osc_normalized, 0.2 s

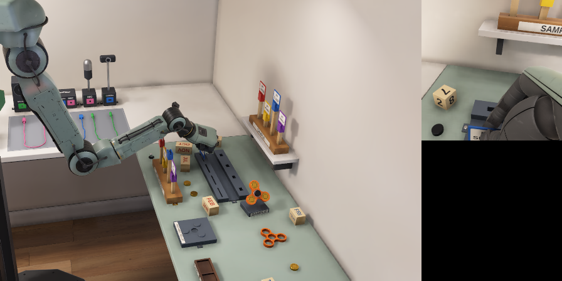R 659 259 851, 2 50 -87, 100 -2 1, 0, tips 19 48 148, 23 64 150, 8 52 82, -13 49 73. Base. Camera 388 -1562 1945, 14 85 -50, 99 -13 6

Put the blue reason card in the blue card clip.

[0.000, 0.000, 0.017, 0.000, 0.000, 0.000, 1.00, 0.000, 0.000, 0.000, 0.000, 0.000, 0.000, 0.000, 0.000, -0.012, 0.000, 0.004, -0.009, 0.000, 0.000, 0.000]
